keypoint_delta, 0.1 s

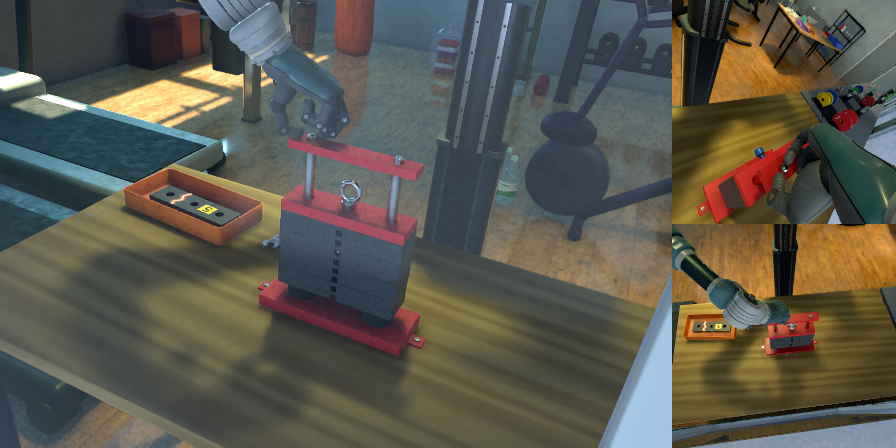R -13 320 788, -1 100 0, 100 1 9, 7, tips 22 32 106, 18 63 108, 7 45 63, -10 43 56, -22 41 51. Base. Camera 1395, 4 49 87, 100 -7 0

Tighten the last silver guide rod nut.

R500500500501499485500499515t497498501i500504499m500498507r500498506l501498505 B500500500
